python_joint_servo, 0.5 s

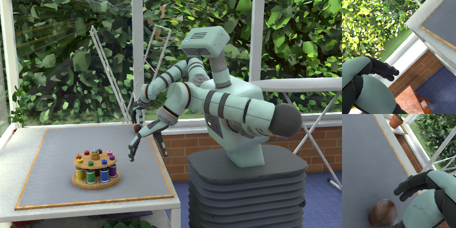R joints 102 128 -110 135 76 -88 136, 350 -517 60, 1 0 -100, 34 -94 0, 53, tips 12 6 104, 20 72 106, 6 72 105. L joints -25 103 59 124 110 -82 66, 452 359 212, 0 0 -100, -100 0 0, 81, tips 13 10 103, 18 -89 104, 3 -90 105. Torso joints 140. Base. Camera 651 1472 634, -22 -94 -25, -97 23 0
right.servo_j([1.777, 2.228, -1.925, 2.364, 1.334, -1.528, 2.374])
right.gripper.move(0.053)
right.move_thumb(0.012, 0.006, 0.104)
right.move_index(0.020, 0.072, 0.106)
right.move_middle(0.006, 0.072, 0.105)
left.servo_j([-0.432, 1.796, 1.021, 2.166, 1.927, -1.424, 1.149])
left.gripper.move(0.081)
left.move_thumb(0.013, 0.010, 0.103)
left.move_index(0.018, -0.089, 0.104)
left.move_middle(0.003, -0.090, 0.105)
torso.move(0.140)
base.move(0.000, 0.000, 0.000)

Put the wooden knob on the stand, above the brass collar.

right.servo_j([1.746, 2.192, -1.966, 2.353, 1.263, -1.480, 2.414])
right.gripper.move(0.036)
right.move_thumb(0.013, 0.015, 0.104)
right.move_index(0.020, 0.064, 0.106)
right.move_middle(0.006, 0.062, 0.106)
left.servo_j([-0.431, 1.796, 1.022, 2.167, 1.928, -1.424, 1.149])
